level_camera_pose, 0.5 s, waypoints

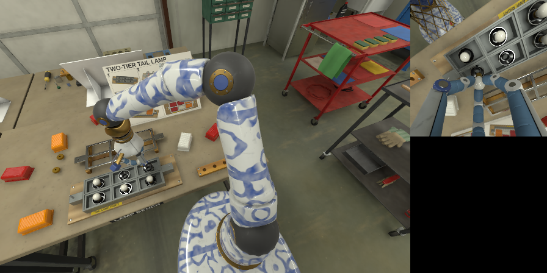R -249 573 327, 1 100 0, -78 1 62, 17, tips 0 -16 145, 15 8 145, -15 8 145. Base. Camera 1547, 0 79 61, 100 0 0
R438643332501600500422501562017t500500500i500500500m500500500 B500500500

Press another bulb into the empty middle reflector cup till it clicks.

R418652328500600500422500562002t500513493i481490488m520491488
